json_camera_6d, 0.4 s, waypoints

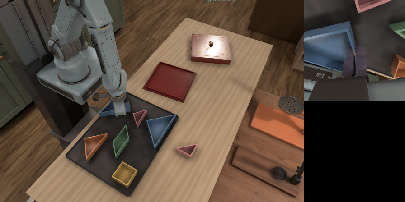R -144 38 1022, -1 63 78, 22 76 -61, 3. Base. Camera 881, 1 -63 -78
{"arm": {"position": [-0.144, 0.038, 1.022], "rotation": [0.976, -0.167, 0.143, 0.220, 0.761, -0.610], "gripper": 0.003}, "base": [0.000, 0.000, 0.000]}

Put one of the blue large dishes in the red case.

{"arm": {"position": [-0.089, -0.031, 1.042], "rotation": [0.993, 0.101, -0.063, -0.118, 0.772, -0.625], "gripper": 0.000}, "base": [0.000, 0.000, 0.000]}
